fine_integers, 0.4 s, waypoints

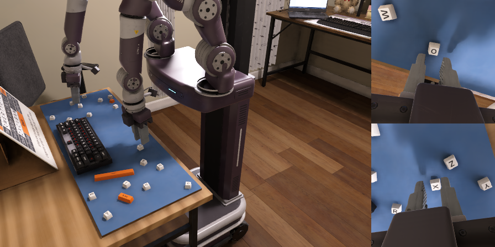R 411 -284 809, 10 -3 -99, -32 -95 0, 25. L 304 119 808, -9 -2 -100, 21 -98 0, 25. Base. Camera 623 906 1399, -45 -71 -54, -84 54 -1
41075,-28437,80937,30830,-5117,1569,2500,30398,11894,80806,31127,3385,-1423,2500,0,0,0

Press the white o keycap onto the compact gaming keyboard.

41067,-28378,80957,30829,-4998,1524,2500,30359,11923,80268,31049,3384,-1428,2500,61,-57,-4
